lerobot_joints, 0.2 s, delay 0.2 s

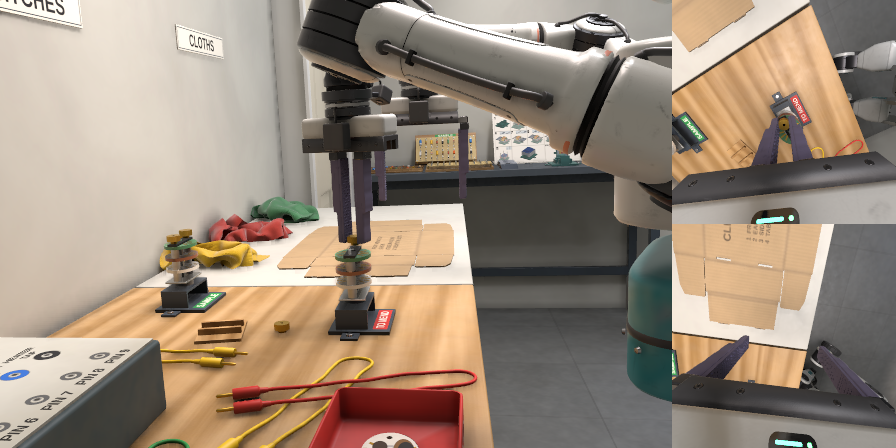R joints 121 36 -111 78 -66 93 -77, 528 -243 152, 0 0 -100, -91 -40 0, 128. L joints 112 7 -101 68 -66 91 -28, 509 11 126, 0 0 -100, -100 -7 0, 18. Torso joints 253. Base. Camera 15 770 294, 56 -81 -17, -83 -56 -6
{"right_j1.pos": 120.7, "right_j2.pos": 36.4, "right_j3.pos": -111.3, "right_j4.pos": 77.5, "right_j5.pos": -66.0, "right_j6.pos": 93.2, "right_j7.pos": -76.6, "right_grip.pos": 100, "left_j1.pos": 112.3, "left_j2.pos": 6.8, "left_j3.pos": -101.4, "left_j4.pos": 67.6, "left_j5.pos": -66.1, "left_j6.pos": 90.9, "left_j7.pos": -27.5, "left_grip.pos": 14, "t1.pos": 252.8, "forward.pos": 0.0, "left.pos": 0.0, "turn_left.pos": 0.0}

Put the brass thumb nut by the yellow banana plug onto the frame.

{"right_j1.pos": 120.7, "right_j2.pos": 36.3, "right_j3.pos": -111.3, "right_j4.pos": 77.4, "right_j5.pos": -66.0, "right_j6.pos": 93.2, "right_j7.pos": -76.7, "right_grip.pos": 100, "left_j1.pos": 108.8, "left_j2.pos": 7.5, "left_j3.pos": -95.9, "left_j4.pos": 67.8, "left_j5.pos": -71.4, "left_j6.pos": 94.1, "left_j7.pos": -79.0, "left_grip.pos": 0, "t1.pos": 252.6, "forward.pos": 0.0, "left.pos": 0.0, "turn_left.pos": 0.0}
